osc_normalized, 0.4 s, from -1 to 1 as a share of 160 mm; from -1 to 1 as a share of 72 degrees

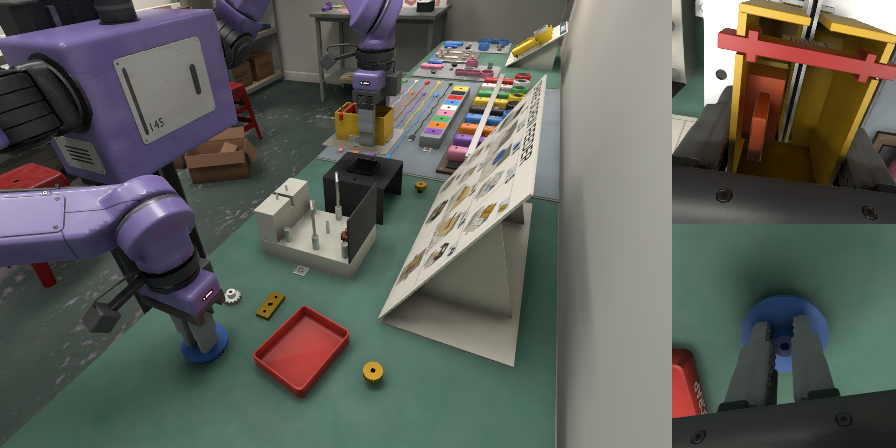R 395 -308 809, 0 0 -100, -100 0 0, 17. L 485 141 947, 0 0 -100, 0 100 0, 64. Base. Camera 729 -513 1244, -37 71 -60, 90 43 -5

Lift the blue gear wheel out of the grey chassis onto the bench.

[-0.002, -0.005, 0.001, 0.000, 0.000, 0.000, 0.32, 0.000, 0.000, 0.000, 0.000, 0.000, 0.000, -0.16, 0.000, 0.000, 0.000]
